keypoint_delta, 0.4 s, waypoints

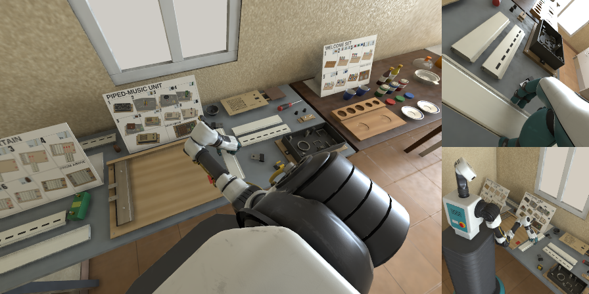R 30 695 473, 0 100 0, 95 -1 32, 54, tips 15 12 124, 24 81 125, 7 82 125, -10 42 56, -22 42 51. Base. Head -42 54. Camera 1542, 0 81 58, 100 0 0

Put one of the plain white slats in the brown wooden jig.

R641500420515501523491499492t501516498i500491499m500492499r500500500l500500500 B500500500
